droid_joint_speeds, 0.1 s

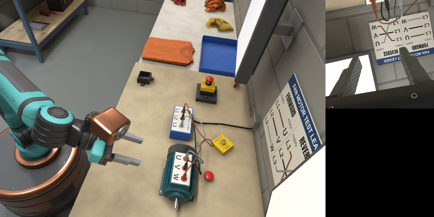R joints 42 1 92 58 43 -68, 714 -420 305, 91 -5 -41, 5 100 0, 60. Camera 744 -739 837, 6 67 -74, 100 -2 6

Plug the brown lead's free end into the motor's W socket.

[0.00, 0.00, 0.00, 0.00, 0.00, 0.00, 0.45]
